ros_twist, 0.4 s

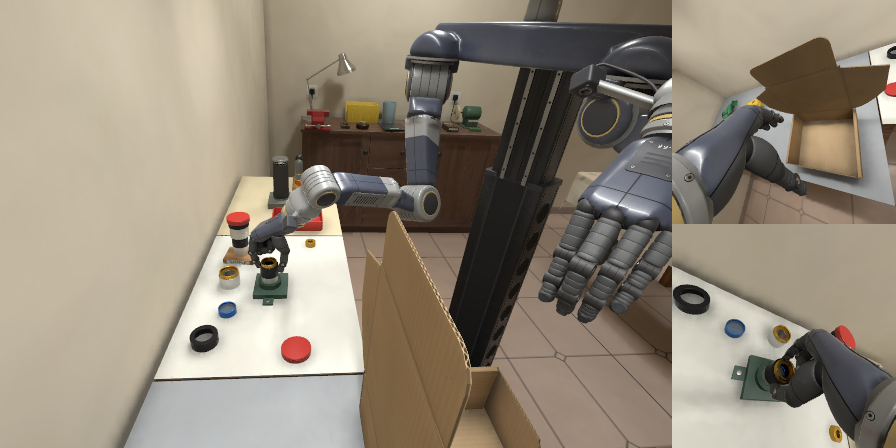R 543 -217 867, 0 0 -100, 62 -78 0, 25, tips 15 19 124, 14 73 125, 6 45 63, -10 43 56, -22 41 51. L 465 322 1144, 0 0 -100, -100 0 0, 96, tips 15 12 123, 21 -106 124, 4 -106 125, -13 -107 122, -28 -104 102. Base. Camera 846 392 1342, -56 -68 -47, -79 61 5

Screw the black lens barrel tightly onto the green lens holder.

right_twist: {linear: {x: -0.073, y: -0.040, z: 0.066}, angular: {x: 0.09, y: -0.13, z: -0.29}}
right_gripper: {position: 0.046}
right_thumb: {thumb_x: 0.000, thumb_y: -0.032, thumb_z: 0.000}
right_index: {index_x: 0.002, index_y: 0.043, index_z: 0.001}
right_middle: {middle_x: 0.000, middle_y: 0.000, middle_z: 0.016}
right_ring: {ring_x: 0.000, ring_y: -0.006, ring_z: 0.010}
right_little: {little_x: 0.001, little_y: -0.004, little_z: 0.014}
left_twist: {linear: {x: -0.001, y: 0.001, z: 0.000}, angular: {x: 0.00, y: 0.00, z: 0.00}}
left_gripper: {position: 0.096}
left_thumb: {thumb_x: 0.000, thumb_y: 0.000, thumb_z: 0.000}
left_index: {index_x: 0.000, index_y: 0.000, index_z: 0.000}
left_middle: {middle_x: 0.000, middle_y: 0.000, middle_z: 0.000}
left_ring: {ring_x: 0.000, ring_y: 0.000, ring_z: 0.000}
left_little: {little_x: 0.000, little_y: 0.000, little_z: 0.000}
cmd_vel: {linear: {x: 0.000, y: 0.000}, angular: {z: 0.000}}
